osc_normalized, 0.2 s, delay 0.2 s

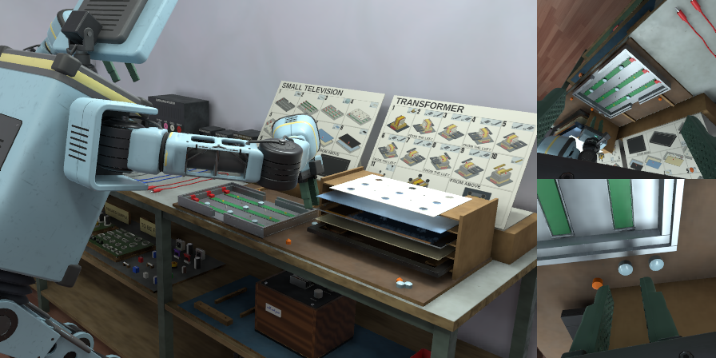R 588 -354 873, 3 -27 -96, 99 13 0, 27. L 368 191 1174, 17 -45 -88, 86 50 -9, 110. Base. Camera -547 -1266 1353, 70 66 -28, 69 -72 3

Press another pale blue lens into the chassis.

[-0.001, -0.025, -0.100, 0.000, 0.000, 0.000, 0.51, 0.000, 0.000, 0.000, 0.000, 0.000, 0.000, -1.00, 0.000, 0.000, 0.000]
